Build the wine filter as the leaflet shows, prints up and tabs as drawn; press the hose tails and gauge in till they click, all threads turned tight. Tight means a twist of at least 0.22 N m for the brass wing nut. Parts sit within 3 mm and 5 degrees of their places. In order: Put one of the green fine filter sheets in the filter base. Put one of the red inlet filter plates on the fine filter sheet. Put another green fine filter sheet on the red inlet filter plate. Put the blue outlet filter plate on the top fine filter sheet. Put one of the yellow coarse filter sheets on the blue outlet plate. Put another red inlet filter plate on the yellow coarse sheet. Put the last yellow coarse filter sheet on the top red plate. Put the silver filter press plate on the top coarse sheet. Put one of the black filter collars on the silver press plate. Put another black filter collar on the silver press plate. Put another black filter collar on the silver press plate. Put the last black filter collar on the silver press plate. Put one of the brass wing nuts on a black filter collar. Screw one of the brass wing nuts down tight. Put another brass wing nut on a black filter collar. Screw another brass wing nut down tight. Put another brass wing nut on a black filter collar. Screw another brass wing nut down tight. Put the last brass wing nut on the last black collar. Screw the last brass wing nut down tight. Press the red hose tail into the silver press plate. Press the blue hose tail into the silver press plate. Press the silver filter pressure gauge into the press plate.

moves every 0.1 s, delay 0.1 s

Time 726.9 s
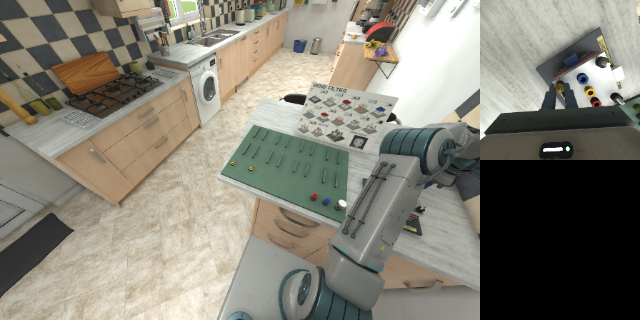C549 R680642336500600500420500439015e597564314

R500498500500504500500
hold
R500498500500503500500
R500498500500503500500
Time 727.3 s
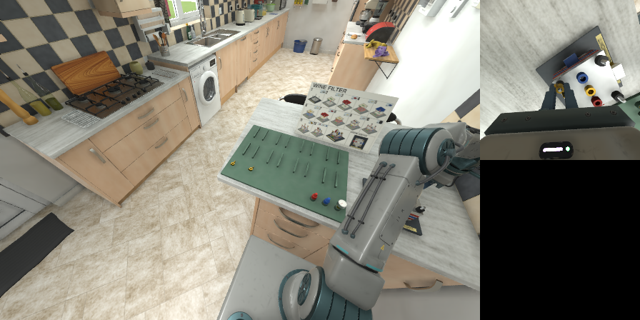C549 R680642336499600500419499442015e597564314

R500498500500504500500
hold
hold
R500500500500500500500
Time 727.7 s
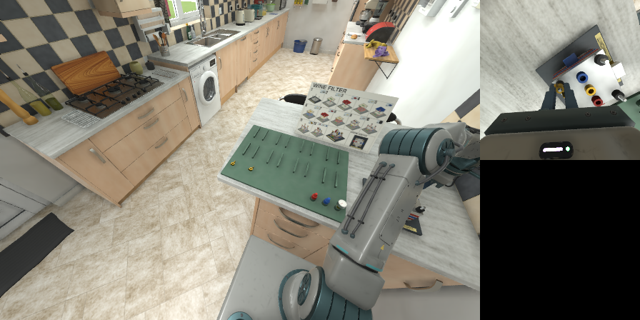C549 R680642336499600500418499443015e597564314

hold
hold
hold
R500500500500500500515
hold
